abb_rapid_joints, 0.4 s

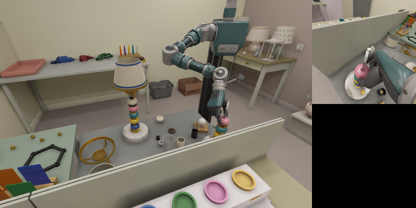R joints 69 42 -88 100 28 -68 120, 636 -111 208, 28 34 -89, 77 -64 0, 32, tips 14 14 124, 15 78 125, 6 45 63, -10 43 56, -22 42 51. Torso joints 749. Base. Camera 1259 -374 659, -85 -9 -52, -9 100 -1
MoveAbsJ [69.4,42.1,-88.4,99.6,28.3,-67.9,120.3], vmax, fine, tool0;
g_MoveTo 32.3;
Set_thumb [13.9,14.5,124.3];
Set_index [14.9,78.4,125.3];
Set_middle [6.3,45.2,62.9];
Set_ring [-10.3,43.0,55.9];
Set_little [-22.0,42.1,50.5];
Set_torso [748.5];
Set_base [0.0,0.0,0.0];

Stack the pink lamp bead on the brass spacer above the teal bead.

MoveAbsJ [69.0,42.0,-88.5,99.2,27.8,-67.5,120.5], vmax, fine, tool0;
g_MoveTo 16.9;
Set_thumb [15.4,29.4,122.7];
Set_index [16.4,65.8,124.3];
Set_middle [6.3,44.5,62.6];
Set_ring [-10.6,42.5,55.7];
Set_little [-21.2,41.2,51.2];
Set_base [-0.1,0.0,0.0];
